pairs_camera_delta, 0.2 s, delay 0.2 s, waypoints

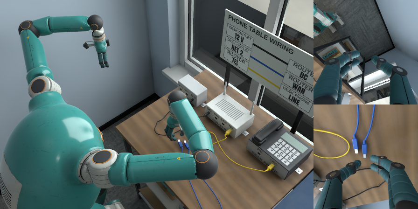R 93 133 1362, 7 64 76, -94 31 -18, 21, tips 0 -20 145, 12 18 147, -12 18 147. L -262 -216 1588, 7 66 75, -7 -75 66, 28, tips 0 23 146, 12 -22 147, -12 -22 146. Base. Camera 1175, -7 -65 -76

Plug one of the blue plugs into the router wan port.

R: position x=+1 y=+10 z=+4 grip=-1 thumb thumb_x=+0 thumb_y=+0 thumb_z=+0 index index_x=+0 index_y=+1 index_z=+1 middle middle_x=+0 middle_y=+0 middle_z=+0 | L: position x=+0 y=+0 z=+0 thumb thumb_x=+0 thumb_y=+1 thumb_z=+0 index index_x=+0 index_y=-1 index_z=+0 middle middle_x=+0 middle_y=+0 middle_z=+0 | base forward=+0 left=-1 turn_left=+0.0
